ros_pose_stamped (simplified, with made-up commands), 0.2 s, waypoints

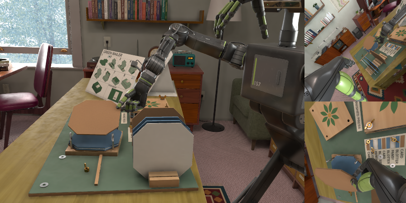R 650 -211 146, 91 26 -33, -25 -30 -92, 0, tips 16 39 123, 17 53 125, 7 45 62, -10 43 56, -22 42 51. L 460 203 460, 0 0 -100, -83 56 0, 96, tips 15 12 123, 21 -106 124, 4 -106 125, -13 -107 122, -28 -104 102. Base. Camera 998 764 508, -43 -85 -31, -90 44 2
right_pose: {position: {x: 0.6501, y: -0.2114, z: 0.1460}, orientation: {x: -0.701, y: 0.416, z: -0.397, w: 0.423}}
right_gripper: {position: 0.0000}
right_thumb: {thumb_x: 0.0155, thumb_y: 0.0391, thumb_z: 0.1233}
right_index: {index_x: 0.0170, index_y: 0.0529, index_z: 0.1250}
right_middle: {middle_x: 0.0067, middle_y: 0.0451, middle_z: 0.0625}
right_ring: {ring_x: -0.0099, ring_y: 0.0430, ring_z: 0.0560}
right_little: {little_x: -0.0219, little_y: 0.0419, little_z: 0.0507}
left_pose: {position: {x: 0.4601, y: 0.2029, z: 0.4603}, orientation: {x: -0.467, y: 0.884, z: 0.001, w: 0.000}}
left_gripper: {position: 0.0960}
left_thumb: {thumb_x: 0.0150, thumb_y: 0.0120, thumb_z: 0.1231}
left_index: {index_x: 0.0211, index_y: -0.1056, index_z: 0.1242}
left_middle: {middle_x: 0.0040, middle_y: -0.1062, middle_z: 0.1253}
left_ring: {ring_x: -0.0125, ring_y: -0.1069, ring_z: 0.1215}
left_little: {little_x: -0.0281, little_y: -0.1044, little_z: 0.1022}
base: {forward: 0.0000, left: 0.0000, turn_left: 0.000}

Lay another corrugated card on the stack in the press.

right_pose: {position: {x: 0.6517, y: -0.2106, z: 0.1175}, orientation: {x: -0.699, y: 0.427, z: -0.387, w: 0.424}}
right_thumb: {thumb_x: 0.0192, thumb_y: 0.0603, thumb_z: 0.1142}
right_index: {index_x: 0.0204, index_y: 0.0318, index_z: 0.1146}
right_middle: {middle_x: 0.0067, middle_y: 0.0451, middle_z: 0.0624}
right_ring: {ring_x: -0.0100, ring_y: 0.0428, ring_z: 0.0559}
right_little: {little_x: -0.0216, little_y: 0.0419, little_z: 0.0506}
left_pose: {position: {x: 0.4612, y: 0.2024, z: 0.4595}, orientation: {x: -0.467, y: 0.884, z: 0.002, w: 0.000}}
